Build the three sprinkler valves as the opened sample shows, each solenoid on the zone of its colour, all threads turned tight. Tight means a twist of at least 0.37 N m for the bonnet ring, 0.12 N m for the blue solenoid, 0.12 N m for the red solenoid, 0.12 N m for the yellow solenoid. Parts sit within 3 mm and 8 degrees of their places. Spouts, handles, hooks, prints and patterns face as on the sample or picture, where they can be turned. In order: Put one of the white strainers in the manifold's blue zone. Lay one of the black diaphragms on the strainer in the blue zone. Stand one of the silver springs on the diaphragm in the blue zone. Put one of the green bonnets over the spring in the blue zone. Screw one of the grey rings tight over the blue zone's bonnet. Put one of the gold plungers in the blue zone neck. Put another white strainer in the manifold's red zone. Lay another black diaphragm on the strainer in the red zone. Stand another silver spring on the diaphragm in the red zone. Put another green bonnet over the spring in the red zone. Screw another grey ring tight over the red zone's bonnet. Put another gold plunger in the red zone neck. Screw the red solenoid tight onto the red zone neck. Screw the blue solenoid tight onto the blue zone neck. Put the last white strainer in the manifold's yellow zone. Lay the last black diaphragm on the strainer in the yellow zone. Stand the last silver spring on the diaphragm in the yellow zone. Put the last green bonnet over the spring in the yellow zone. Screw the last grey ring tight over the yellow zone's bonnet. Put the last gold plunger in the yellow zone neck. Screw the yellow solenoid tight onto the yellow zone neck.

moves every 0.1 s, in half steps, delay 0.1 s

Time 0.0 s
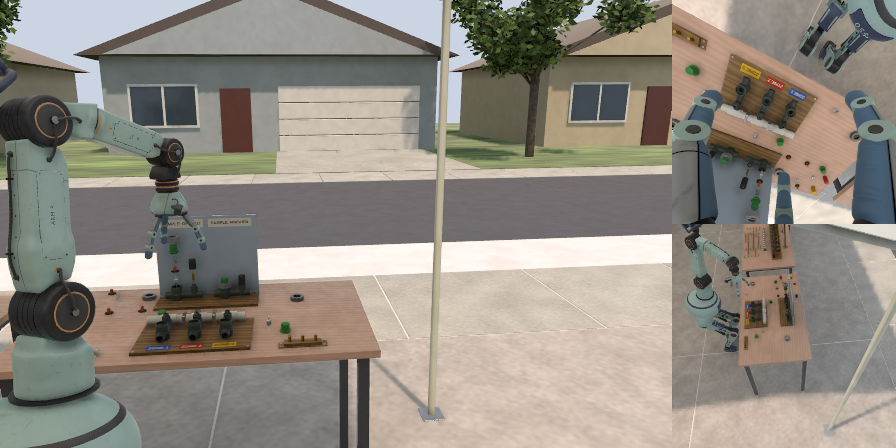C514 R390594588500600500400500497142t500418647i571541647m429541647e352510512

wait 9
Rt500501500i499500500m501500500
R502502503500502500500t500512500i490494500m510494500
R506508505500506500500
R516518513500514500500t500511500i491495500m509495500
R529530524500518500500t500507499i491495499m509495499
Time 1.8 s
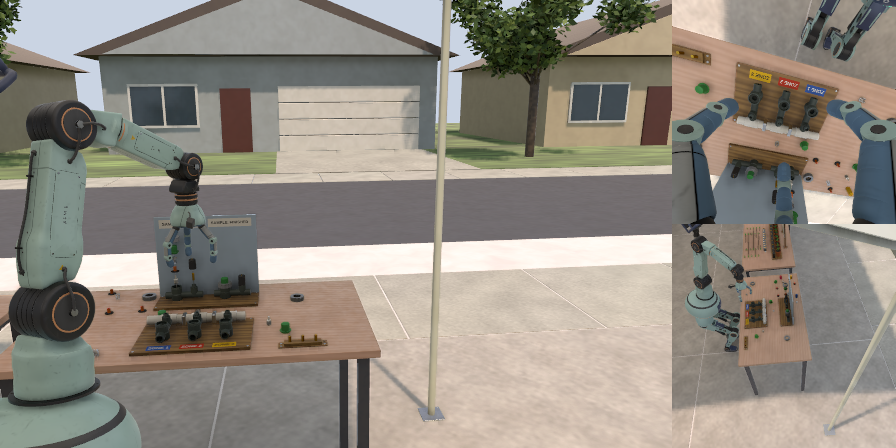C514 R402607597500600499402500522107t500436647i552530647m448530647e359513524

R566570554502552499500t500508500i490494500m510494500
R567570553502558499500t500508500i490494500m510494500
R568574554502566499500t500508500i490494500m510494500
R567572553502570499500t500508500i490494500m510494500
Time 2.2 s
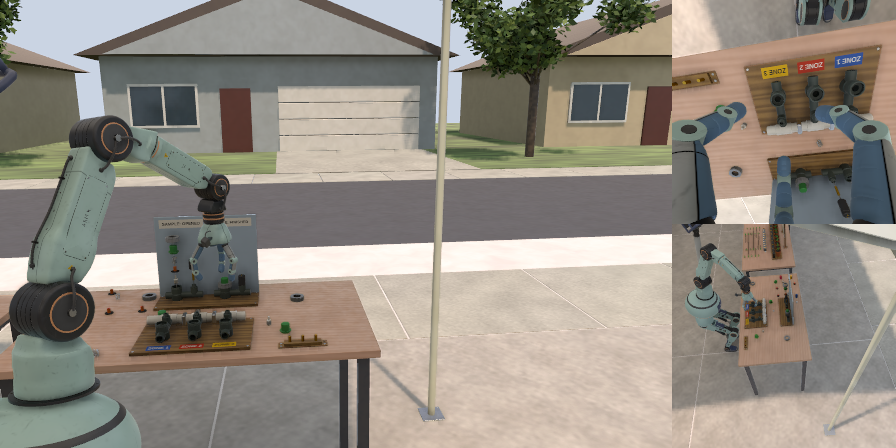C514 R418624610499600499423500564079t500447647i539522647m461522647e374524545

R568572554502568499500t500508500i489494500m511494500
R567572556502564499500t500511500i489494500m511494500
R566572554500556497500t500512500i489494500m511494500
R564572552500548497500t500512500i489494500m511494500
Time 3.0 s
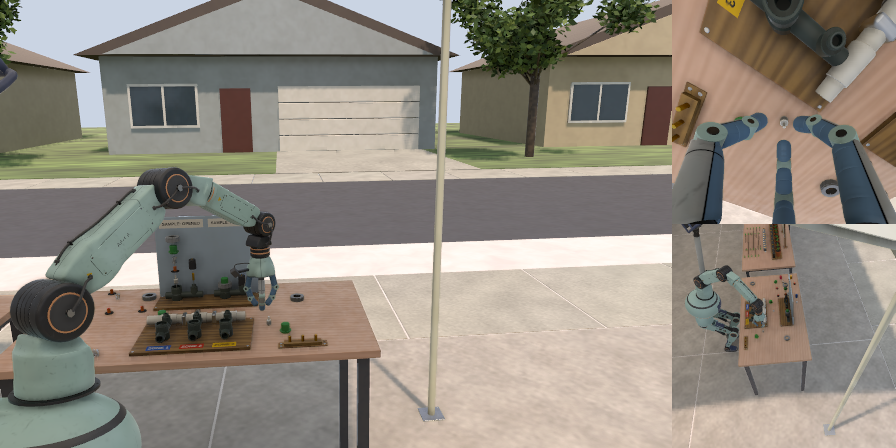C514 R445655631499600499489501599029t500474647i518510647m482510647e396556569

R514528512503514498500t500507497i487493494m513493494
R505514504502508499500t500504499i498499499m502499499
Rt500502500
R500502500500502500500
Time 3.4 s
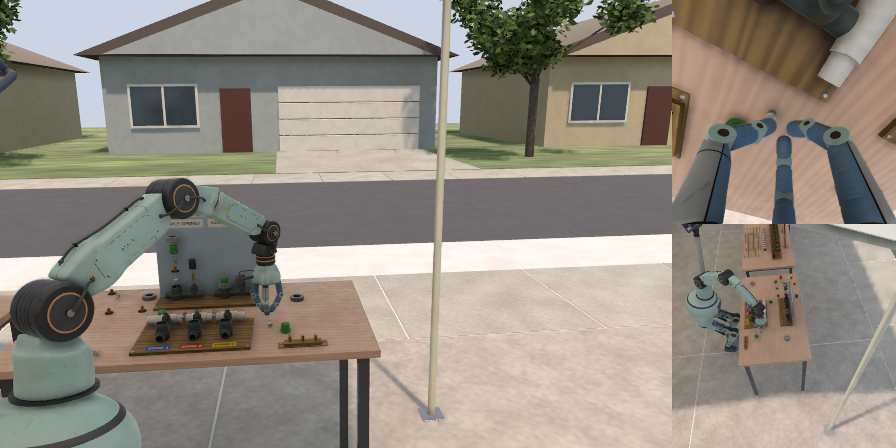C514 R447660632500600500496500600015t500482646i512507645m488507645e398559570

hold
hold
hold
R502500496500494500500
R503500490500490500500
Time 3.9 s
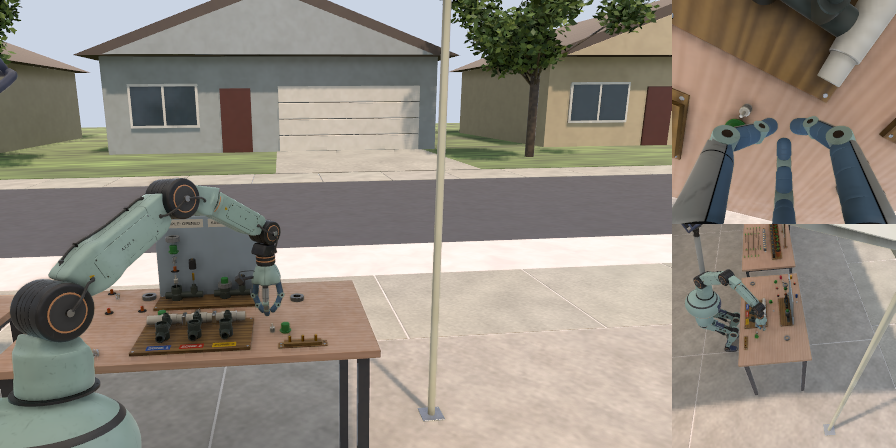C514 R447660632500600500497500600018t500483646i515509646m485508646e398559570

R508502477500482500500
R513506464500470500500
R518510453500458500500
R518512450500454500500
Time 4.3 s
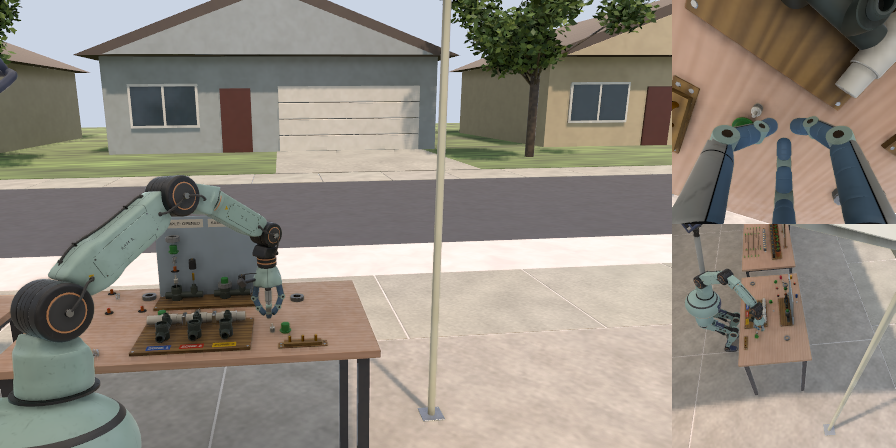C514 R449661626500600500478500598018t500483646i515509646m485509646e399556567

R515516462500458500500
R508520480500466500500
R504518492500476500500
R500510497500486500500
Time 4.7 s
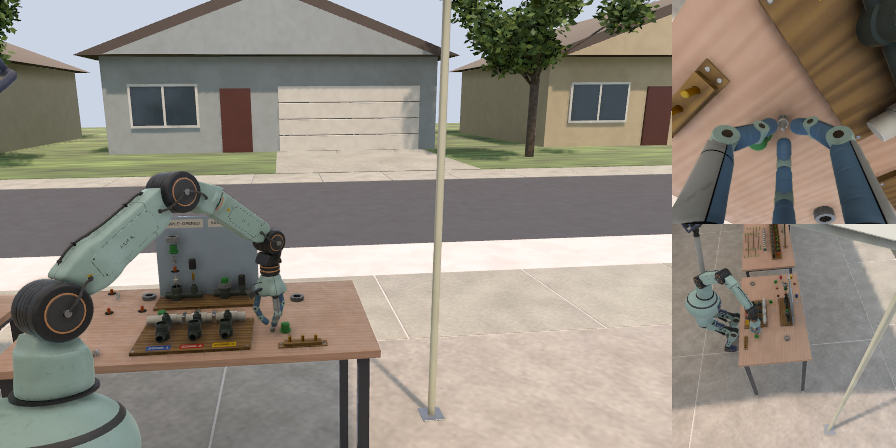C514 R452665619500600500451500587018t500483646i515509646m485509646e400555566

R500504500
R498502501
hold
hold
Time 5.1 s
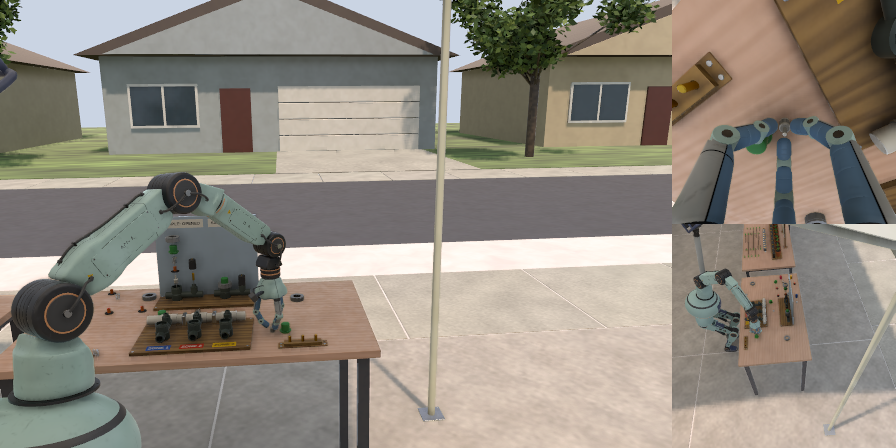C514 R452666619500600500447500585018t500483646i515509646m485509646e401555566

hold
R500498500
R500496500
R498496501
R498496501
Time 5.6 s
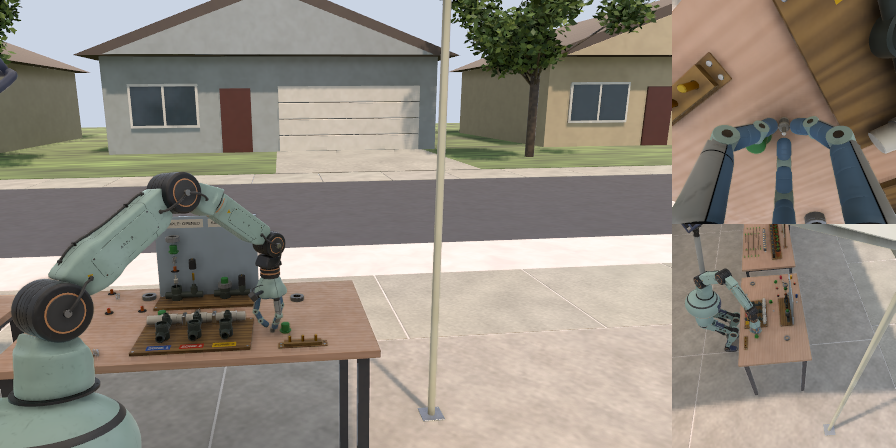C514 R452665619500600500447500585018t500483646i515509646m485509646e400555566

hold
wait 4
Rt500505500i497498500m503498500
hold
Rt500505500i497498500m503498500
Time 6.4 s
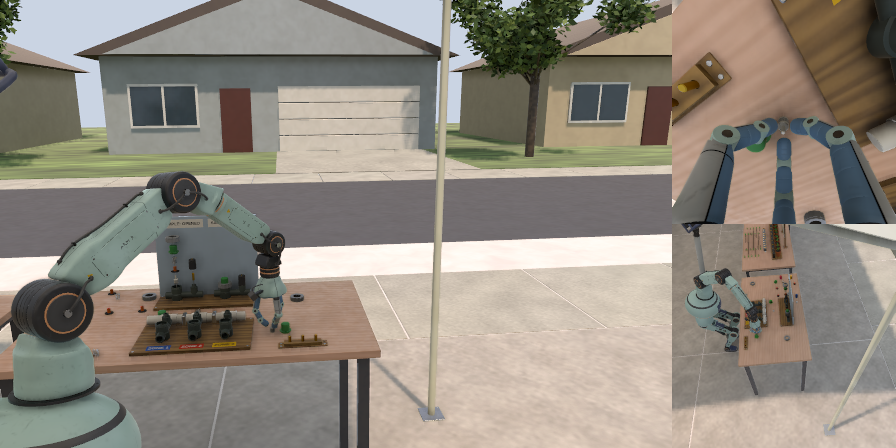C514 R451665619500600500447500585015t500485647i514508646m486508646e400555566

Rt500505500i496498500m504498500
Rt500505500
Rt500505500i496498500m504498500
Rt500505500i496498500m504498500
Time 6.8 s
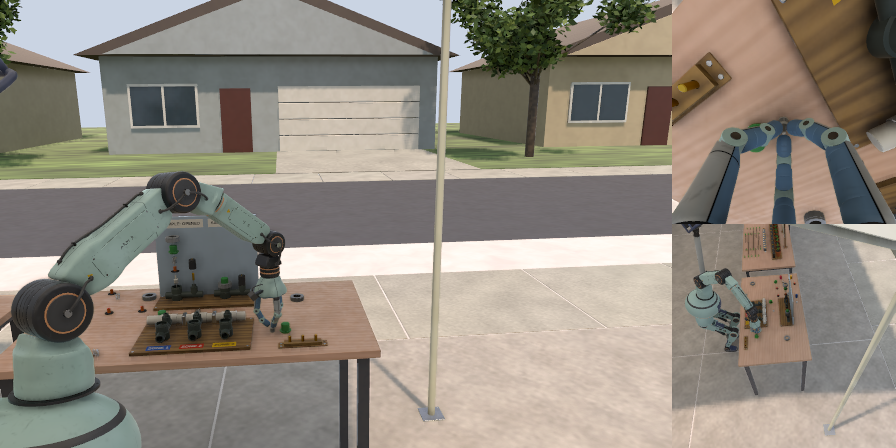C514 R451665619500600500447500585005t500491647i510506646m490506646e400555566

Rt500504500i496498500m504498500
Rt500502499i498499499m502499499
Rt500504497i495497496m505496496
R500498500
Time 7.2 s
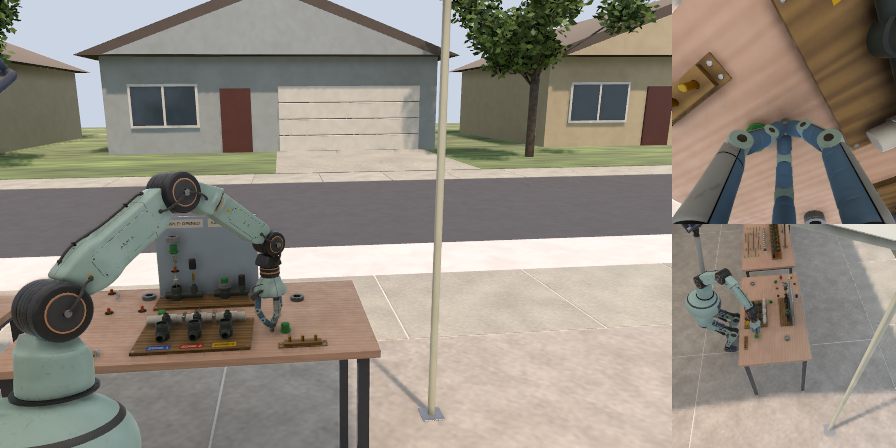C514 R451665619500600500447500585002t500493647i509505647m491505647e400555566

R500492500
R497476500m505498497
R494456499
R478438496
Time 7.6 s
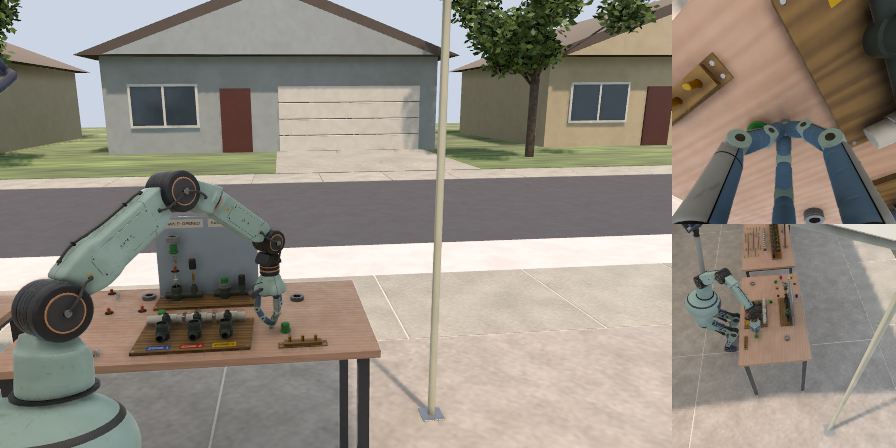C514 R451662619500600501447500585001t500493646i508505646m492505646e400553565

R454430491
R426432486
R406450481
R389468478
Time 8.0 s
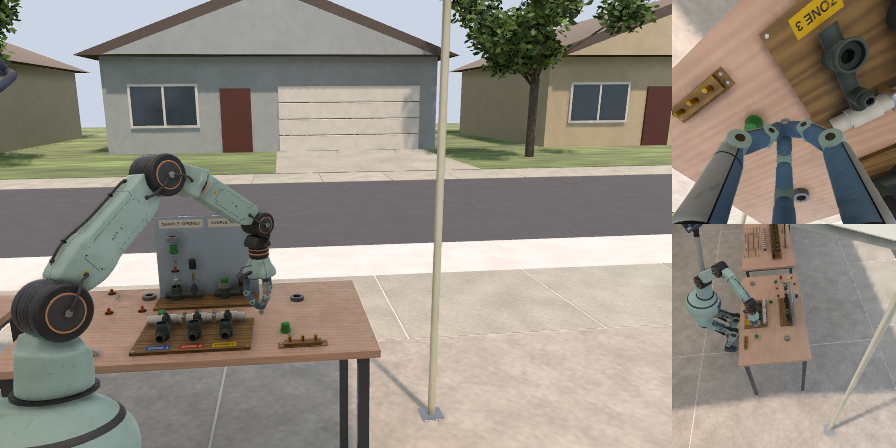C514 R439647617500600501447499585001t500494646i508505646m492505646e388538558

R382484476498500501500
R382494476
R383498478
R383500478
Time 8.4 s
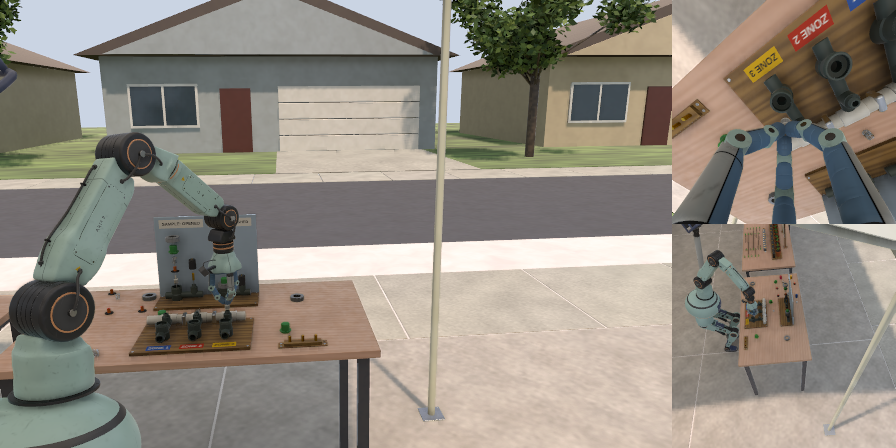C514 R413643612501600500447500585001t500494646i508505646m492505646e373527552

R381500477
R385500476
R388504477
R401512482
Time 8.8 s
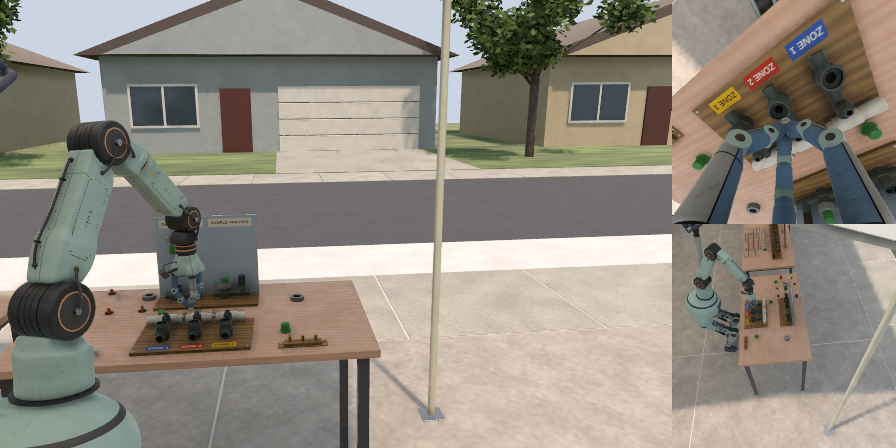C514 R391643608501600500447500585001t500494646i508505646m492505646e365523547

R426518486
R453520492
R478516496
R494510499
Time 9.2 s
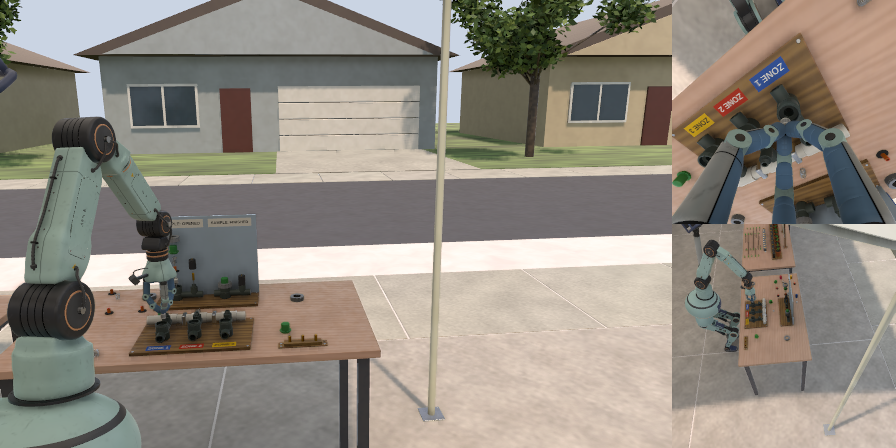C514 R373647605500600500447500585001t500494646i508505646m492505646e360521545

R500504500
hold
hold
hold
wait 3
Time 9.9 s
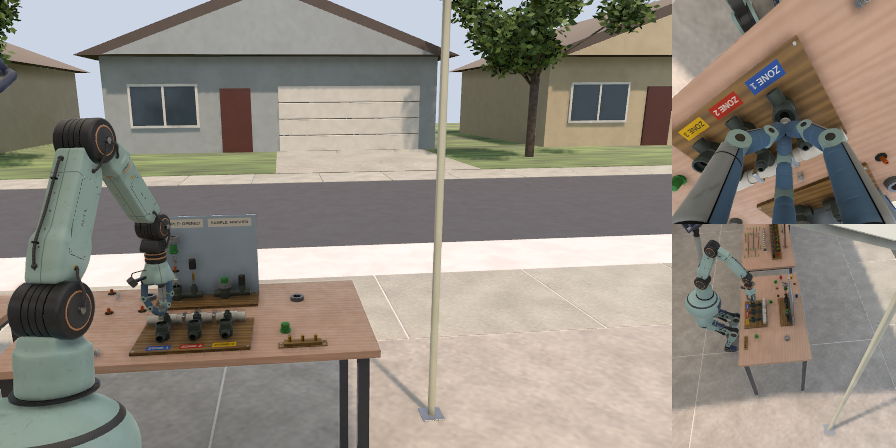C514 R373648605500600500447500585001t500494646i508505646m492505646e360522545

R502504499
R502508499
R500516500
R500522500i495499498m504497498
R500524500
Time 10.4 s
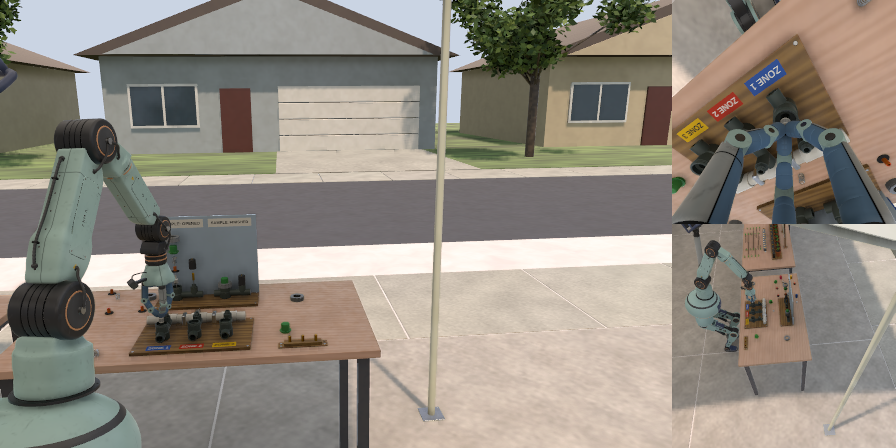C514 R373651604500600500447500585001t500494646i508505646m492505646e360523548

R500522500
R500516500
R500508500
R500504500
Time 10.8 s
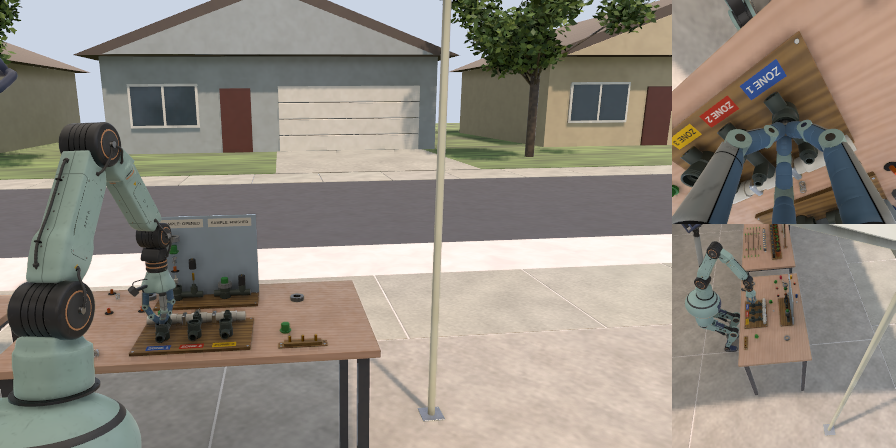C514 R373655604500600500447500585001t500494646i508506646m492505646e361524550

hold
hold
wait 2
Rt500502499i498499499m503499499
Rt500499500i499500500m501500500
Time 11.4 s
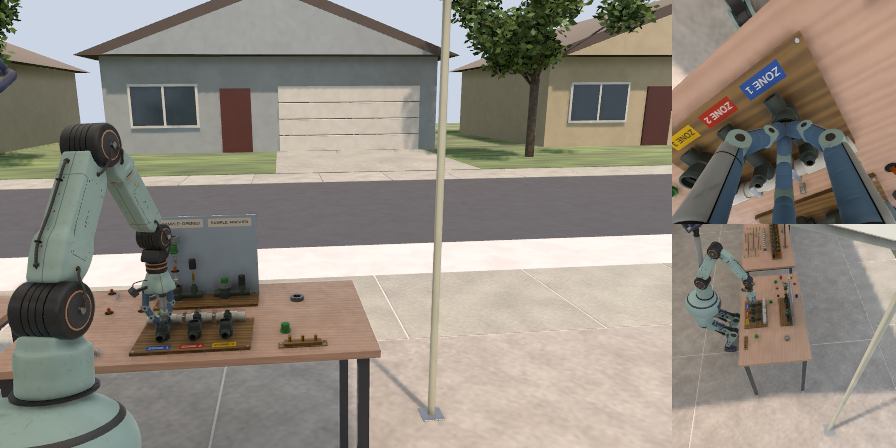C514 R373655604500600500447500585001t500494646i508506646m492505646e361525550

Rt500498500i502501500m498501500
Rt500496500i504502500m496502500
Rt500488500i509505500m491505500
Rt500486500i509505500m489506500
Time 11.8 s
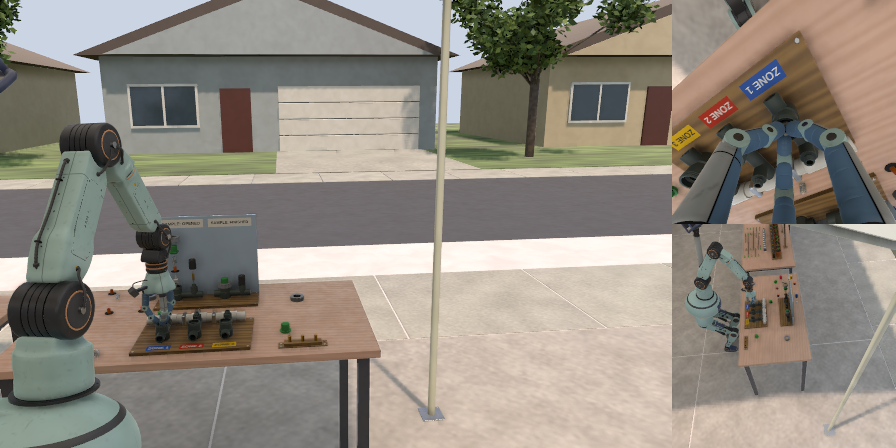C514 R373655604500600500447500585006t500491646i510507646m490506646e361525550

Rt500485501i508504501m489506501
Rt500487501i507503501m490505501
R500500500t500498501i506503502m492504502
R500496500t500503500i506502502m497501501
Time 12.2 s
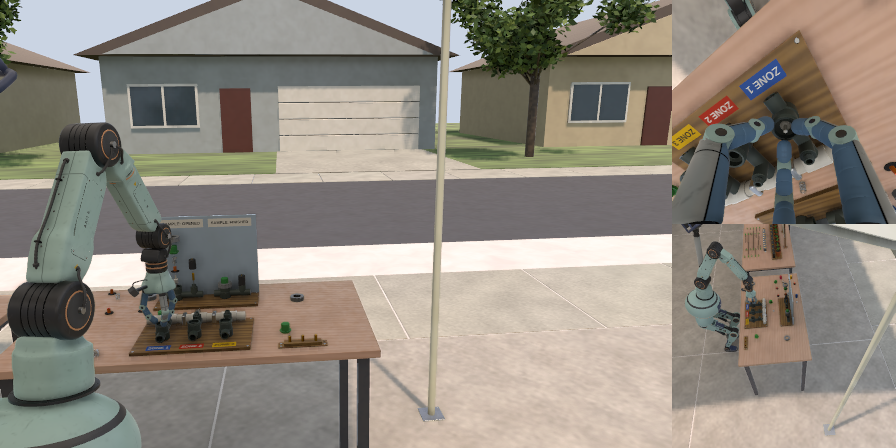C514 R373655604500600500447500585029t500475646i516510645m480512646e361524550

R497484502m503498500
R489472508t500503500i500499501m505497500
R473470524i497498500m505498500
R451478545i496498499
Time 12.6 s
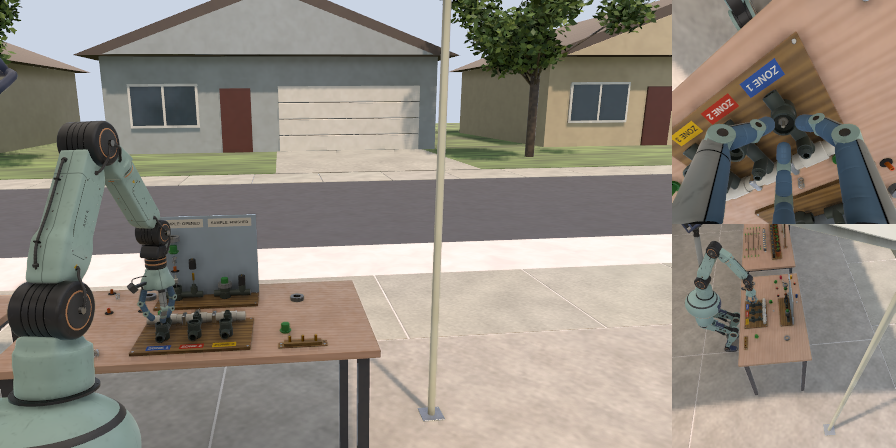C514 R372651605500600500447500585029t500479646i521512647m480511646e360523548

R431490562
R416500575
R412508580i499500500
R412514580
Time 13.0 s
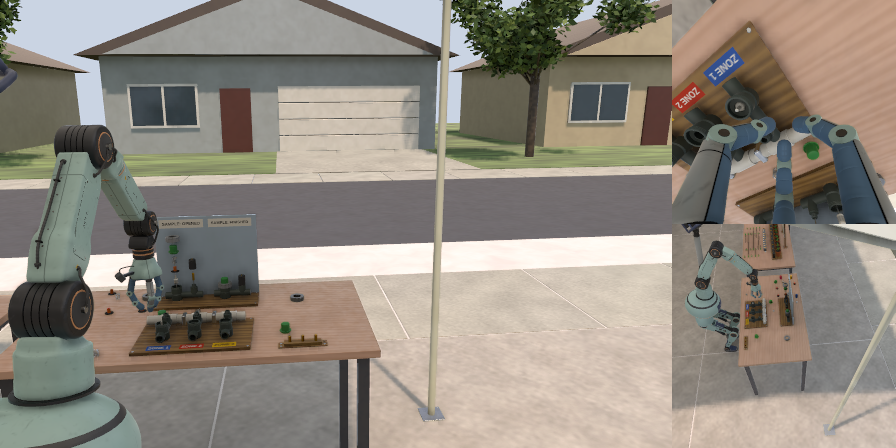C514 R355649620500600499447501585024t500480646i518510646m483510647e353529556

R410516581
R412514580
R412514580
R411516578
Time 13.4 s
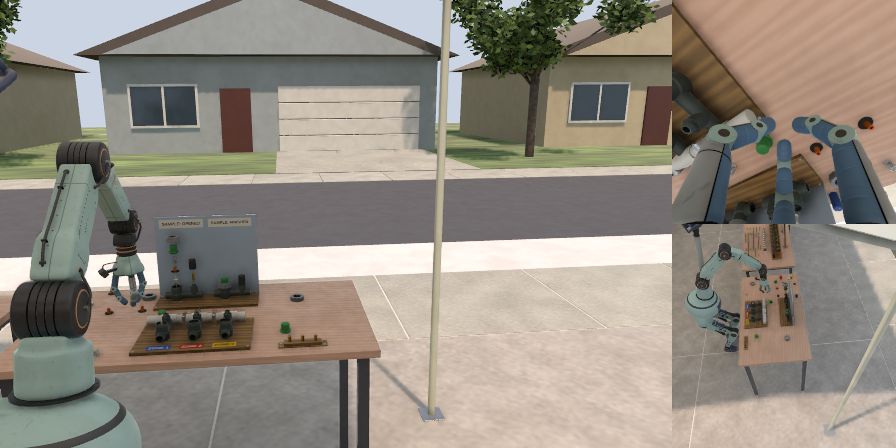C514 R338652636500600499447501585024t500480646i517510647m483510647e347538566

R411518578
R415522578
R429526565
R447530550
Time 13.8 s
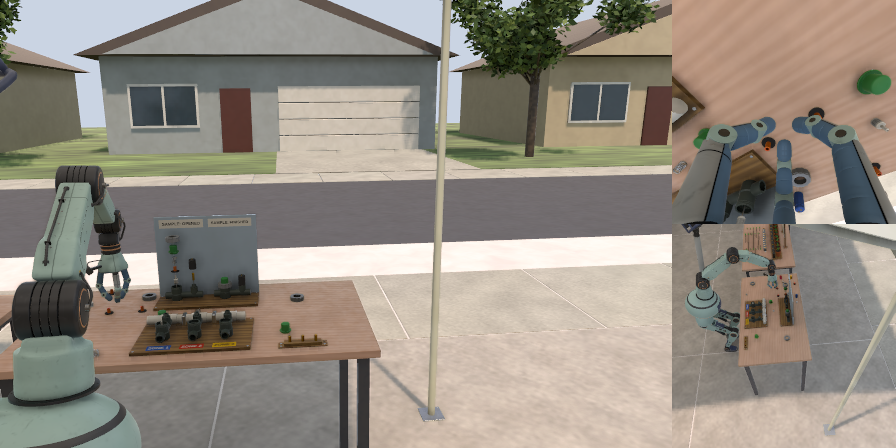C514 R317656654500600499447501585024t500480646i517510647m483510647e336558579

R466528532
R486520515
R496510505
hold
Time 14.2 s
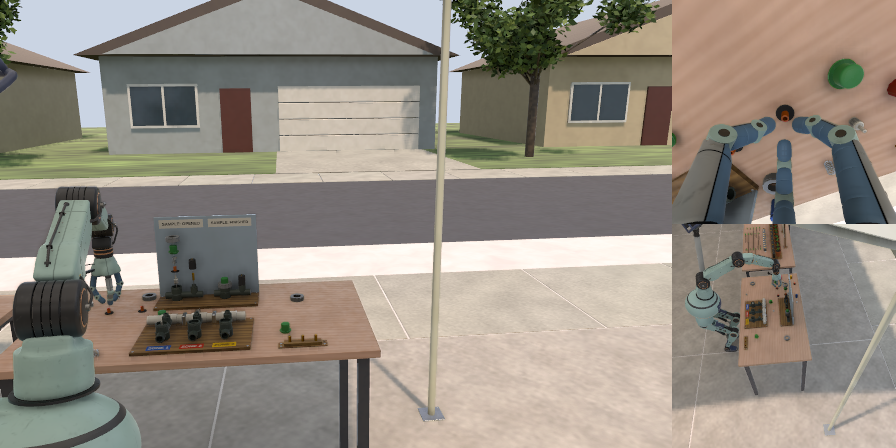C514 R310662660500600499447501585024t500480646i517510647m483510647e333566582

hold
hold
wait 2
R499502498
R499506496
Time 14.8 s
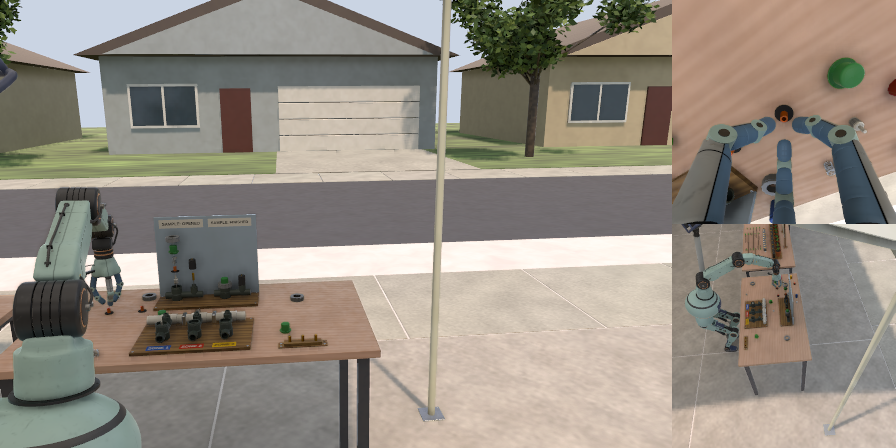C514 R310662660500600500447500585024t500480646i517510647m483510647e333566582

R498512494
R497518495
R498522497
R499520498
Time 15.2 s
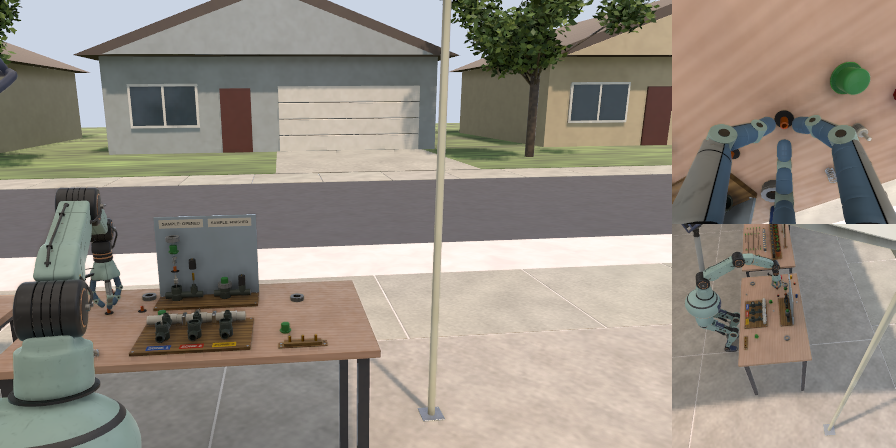C514 R310665659500600500447500585024t500480646i517510647m483510647e333566582

R499514498
R500508500
R500504500
hold
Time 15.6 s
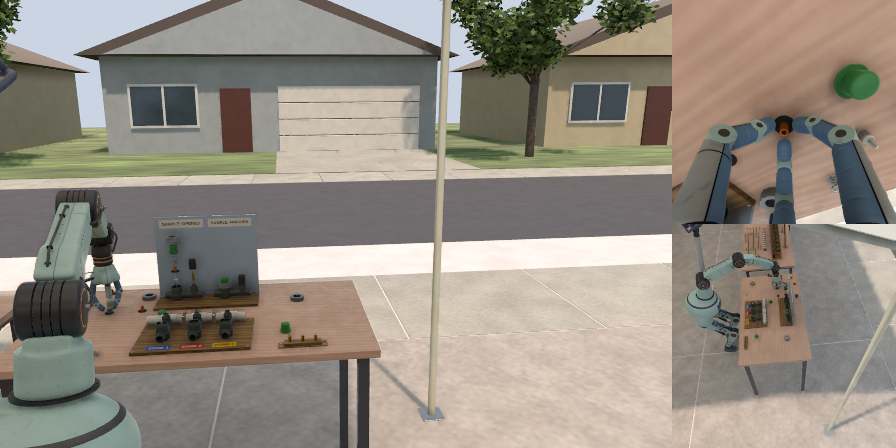C514 R310667659500600500447500585024t500480646i517510647m483510647e333568583

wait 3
Rt500505500i496498500m504497500
hold
Ri496498500m504497500
Rt500505500i496497500m504497500
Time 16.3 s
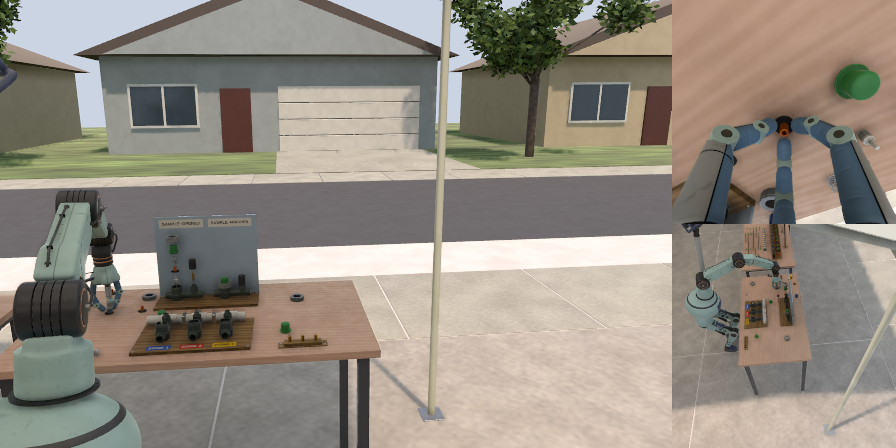C514 R310668659500600500447500585018t500483647i515509647m485509647e333568583

Rt500505500i496497500m504498500
Ri496497500m505498500
Rt500505500i495497500m505497500
Rt500501499i497499498m503498498
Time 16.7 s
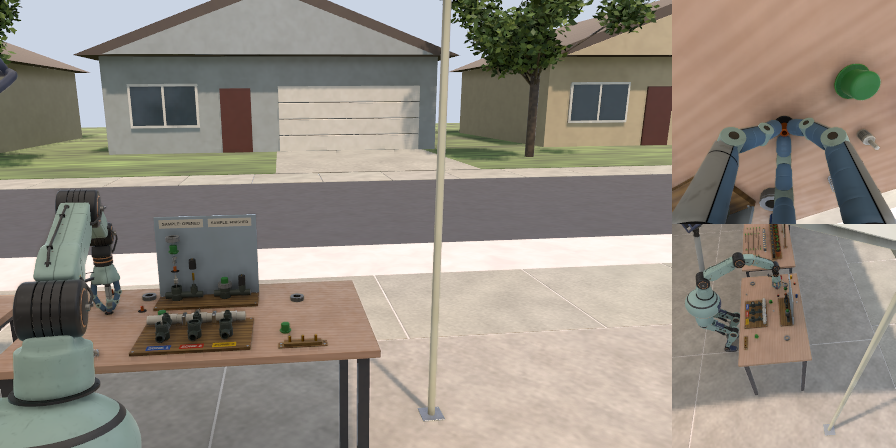C514 R310667659500600500447500585009t500488647i511506647m489506647e333568583

Rt500503498i495498497m504497497
hold
R500498500i497498498
R500492500
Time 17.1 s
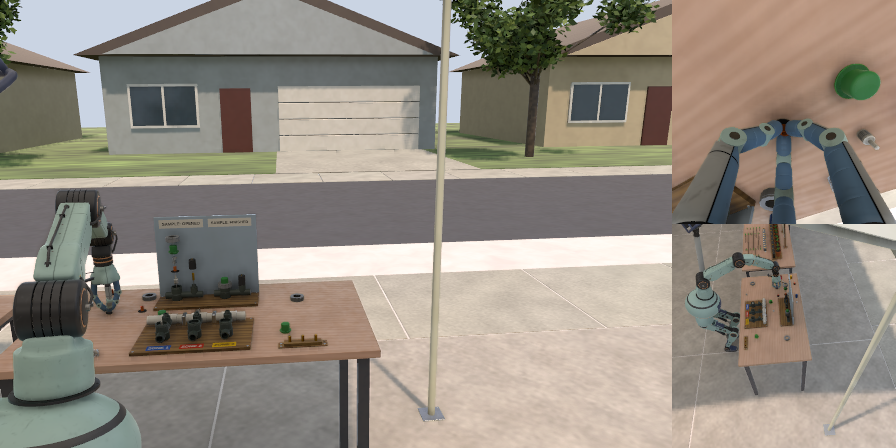C514 R310668659500600500447500585006t500489646i509505646m490505646e333568583

R507482495
R517468486
R537458469
R557460449
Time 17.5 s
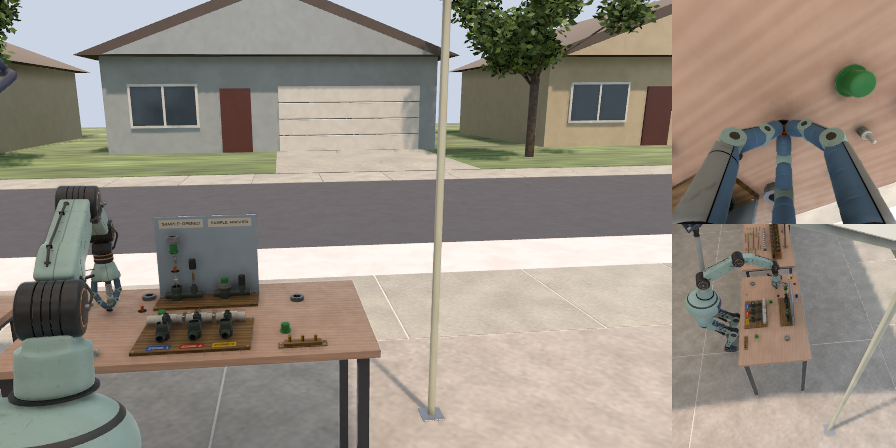C514 R311663657500600500447500585005t500489646i509505646m491505646e334564581

R575464437
R584468428
R587474426
R587478426
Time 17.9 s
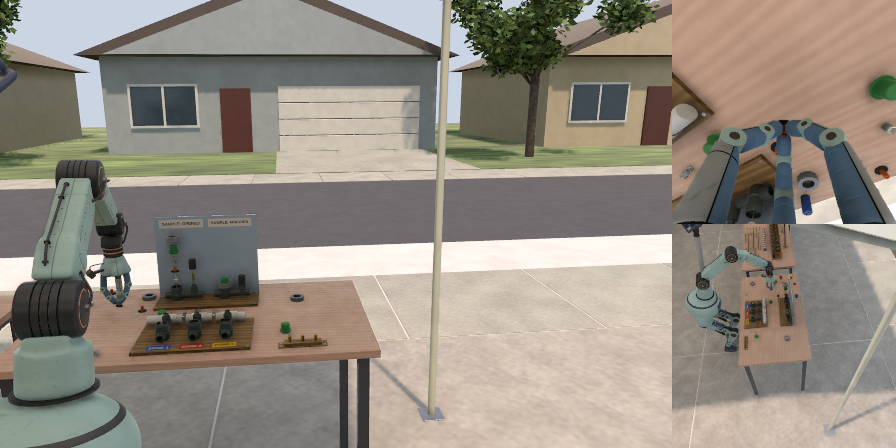C514 R327655645499600500447499585005t500489646i510505646m491505646e342546572

R588478423
R586480424
R589480425
R589480425
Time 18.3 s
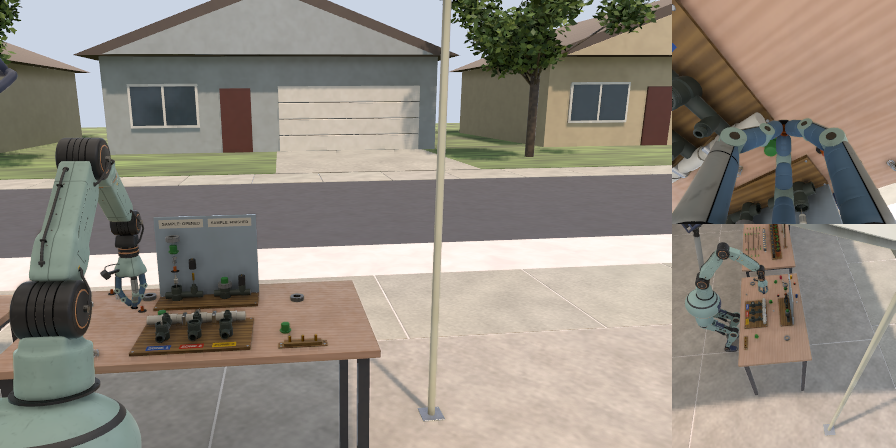C514 R348650626499600501447499585005t500489646i510505646m491505646e353529557

R585482427
R582488429
R569498441
R552508456
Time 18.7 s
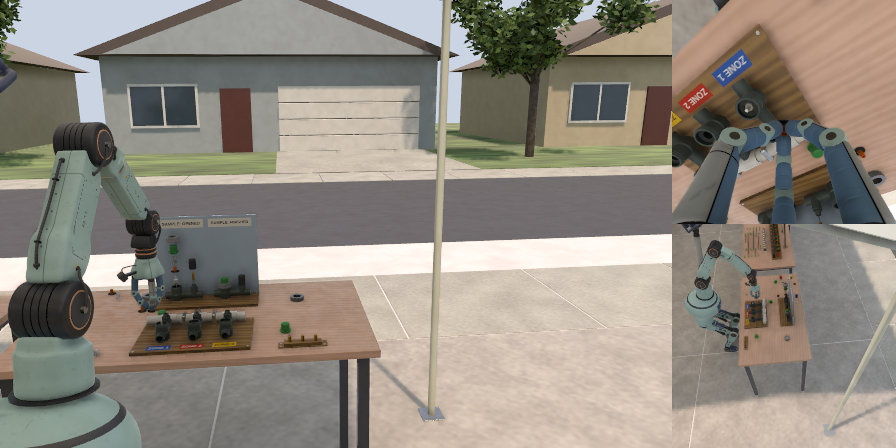C514 R365647612499600501447499585005t500489646i510505646m491505646e357523548

R533512474
R515512490
R503508498
R500504500
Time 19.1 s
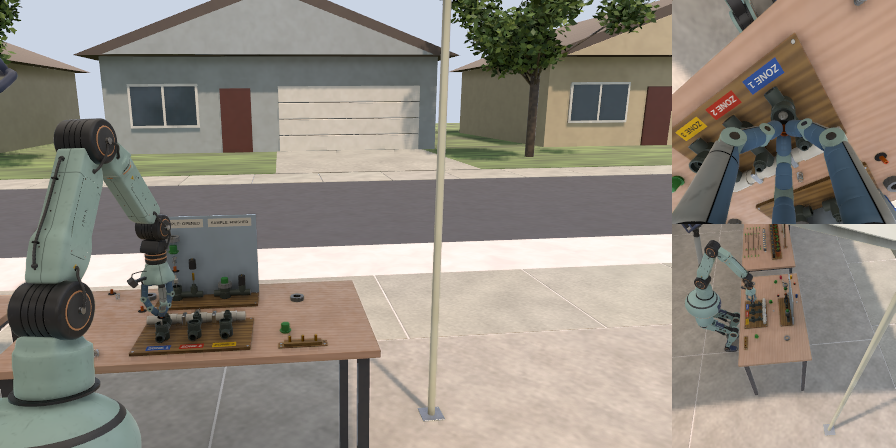C514 R373649605500600500447500585005t500489646i510505646m491505646e360522547

hold
hold
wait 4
R500502500
R500504500
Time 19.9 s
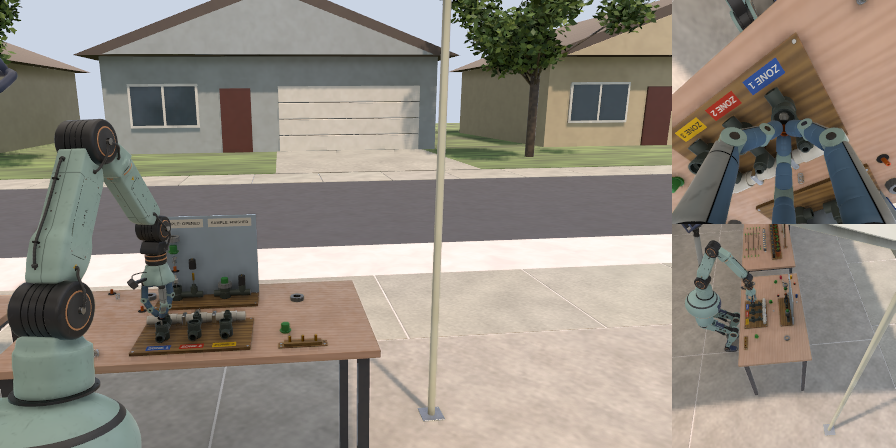C514 R373649605500600500447500585005t500489646i510505646m491505646e360522547

R500510500
R500514500i498499499m502497498
R500512500
R500508500
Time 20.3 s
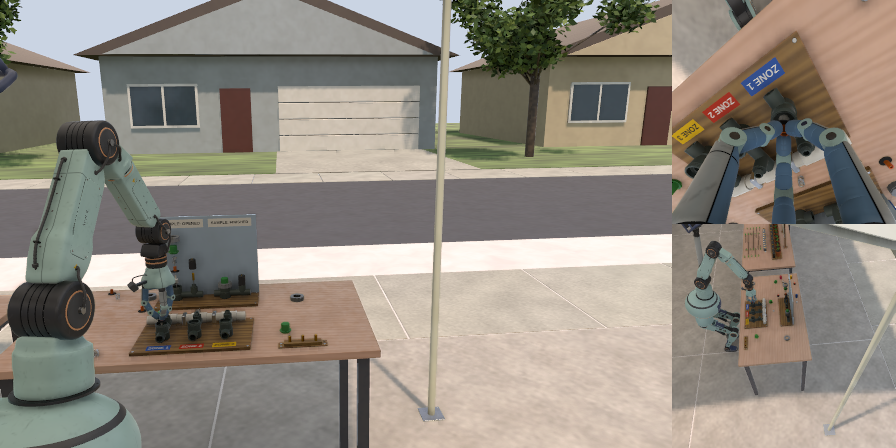C514 R373652605500600500447500585005t500490646i509505646m490505646e360523548

R500510500
R498512501
R499510496
R500508490
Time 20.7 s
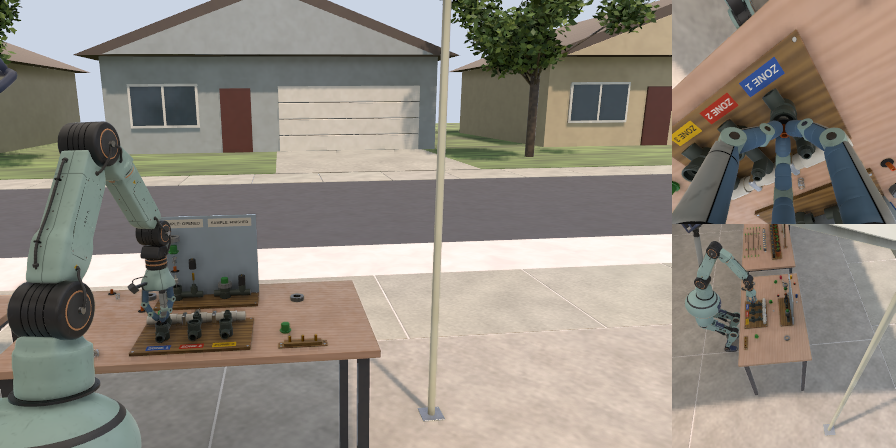C514 R373653605500600500447500585006t500489646i510505646m489505646e360524549

R501506494
R500504503
R499504506i497498499m504499499
R501502504
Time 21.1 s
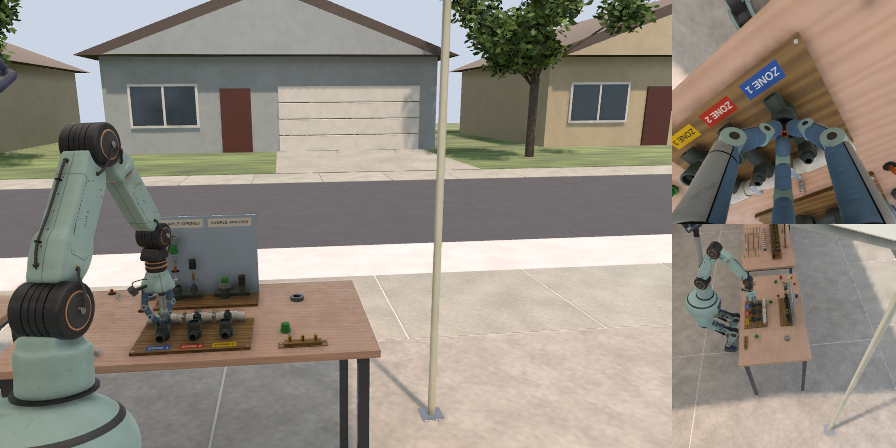C514 R373654605500600500447500585007t500489646i510506646m489505646e360524550

hold
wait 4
Rt500501499i498499499m502499499
Rt500500499i499500500m501500500
Rt500498500i502501500m498501500
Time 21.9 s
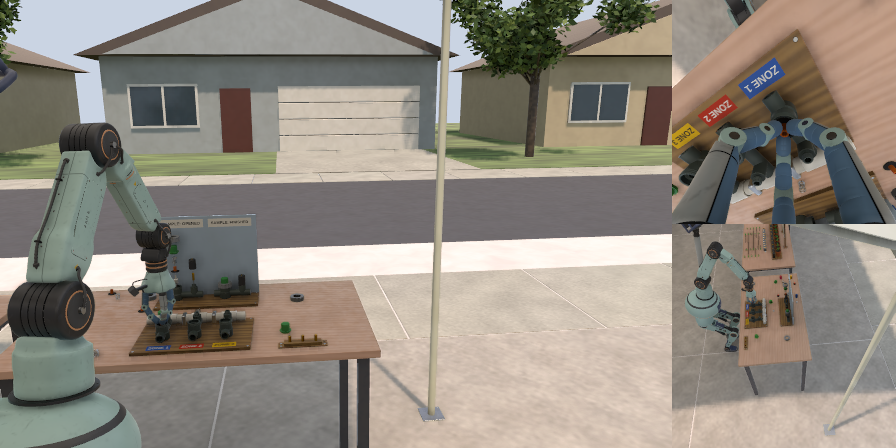C514 R373655605500600500447500585007t500489646i511505647m490505647e360525550

Rt500496500i504502500m496502500
Rt500490501i509505500m491505500
Ri508505500
Rm493505500
Ri505504500m495504500
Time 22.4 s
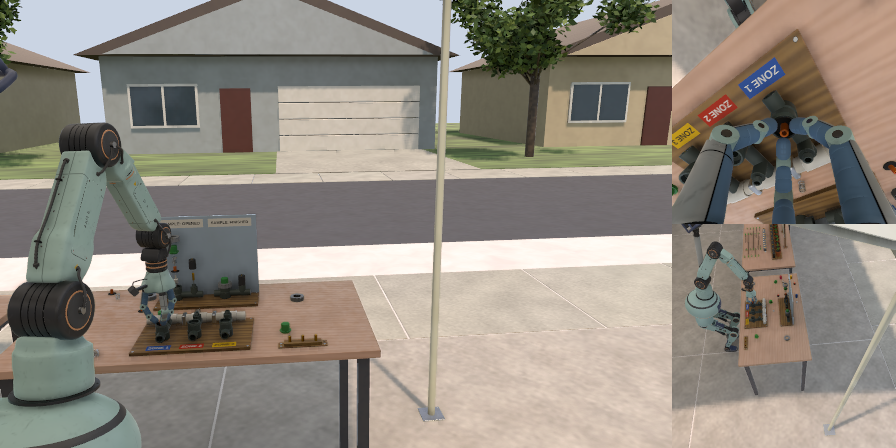C514 R373654605500600500447500585022t500480647i516509646m484509646e360524550

Ri502502500m499501500
Ri499500500m501500500
R500498500
R500494500
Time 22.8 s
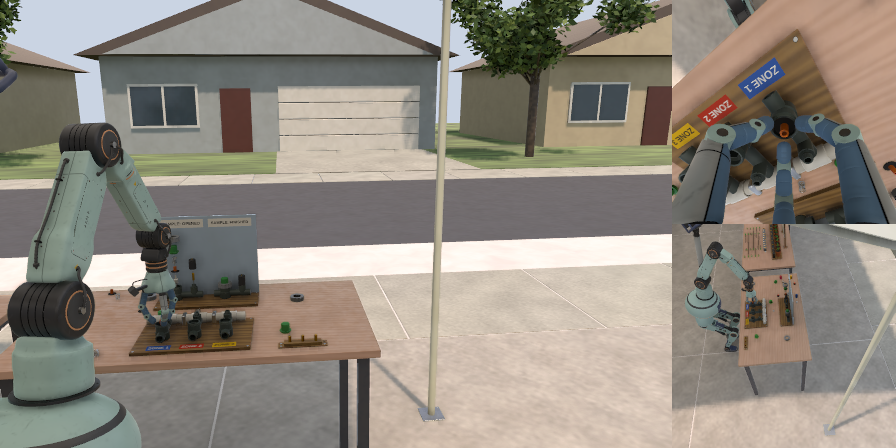C514 R373654605500600500447500585029t500478647i519511647m481511646e360524550

R497484500500494500500
R495472496500488500500
R483468490500474500500
R460474479500458500500
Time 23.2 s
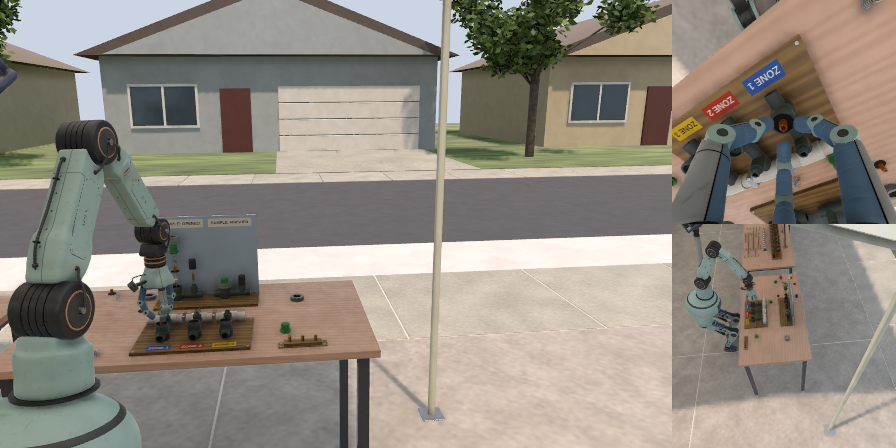C514 R372650604500600500442500581028t500478647i519511647m481511646e360523547

R438490468500440500500
R422506460500424500500
R415520453498416501500
R408530450498412501500
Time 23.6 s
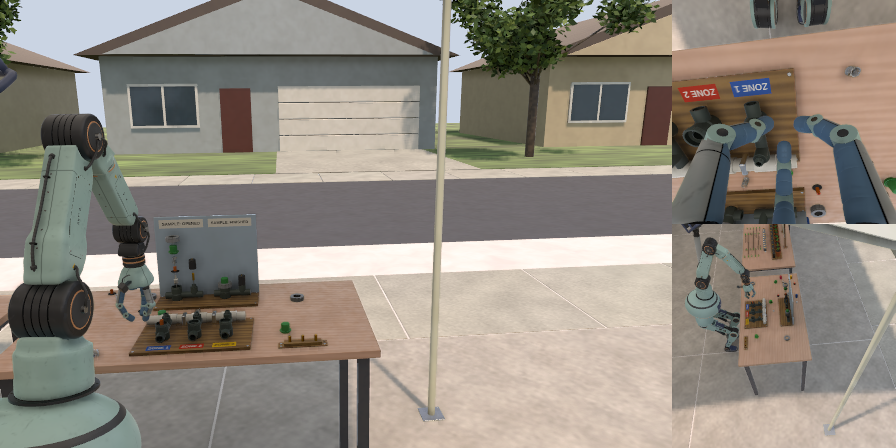C514 R357649597500600500410500544028t500478647i519511647m481511646e356519541

R412534452500414500500
R416536454500412500500
R429534462498420501500
R447530471500434503500
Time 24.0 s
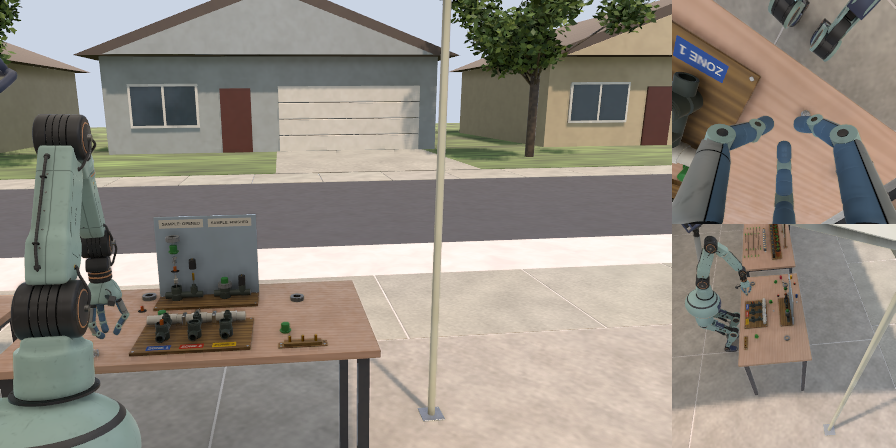C514 R337658586501600500404501472028t500478647i519511647m481511646e348520542

R468524483500452503500
R487516492498468501500
R496508498498482501500
hold
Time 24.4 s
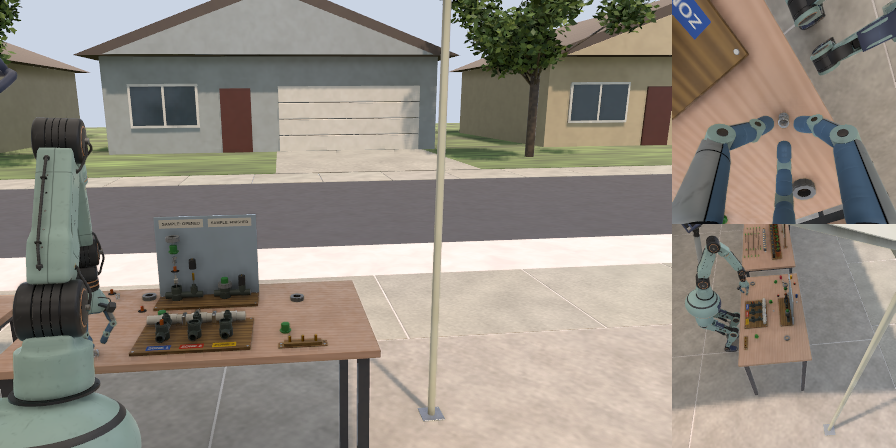C514 R332661583500600500415500447028t500478647i519511647m481511646e346521544

hold
hold
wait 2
R500502500500512500500
R500504500502526499500
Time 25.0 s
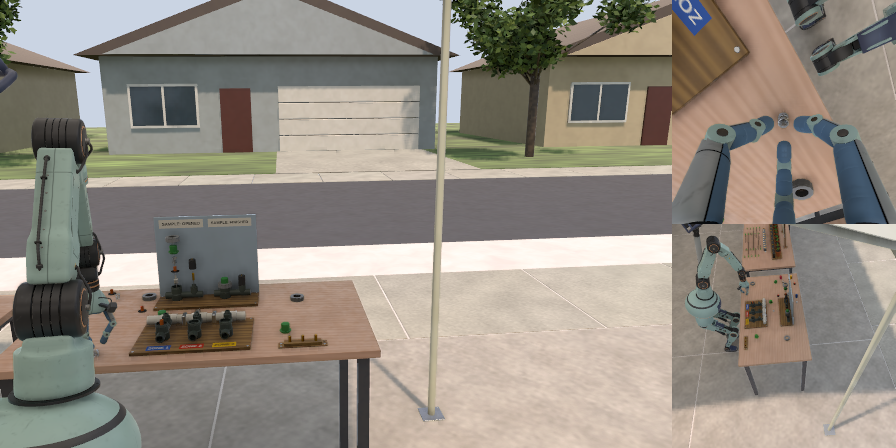C514 R332661583500600499415500447028t500478647i519511647m481511646e346521544

R500506500502546499500
R498508501500568500500
R500514503500588500500
R500518503500598500500
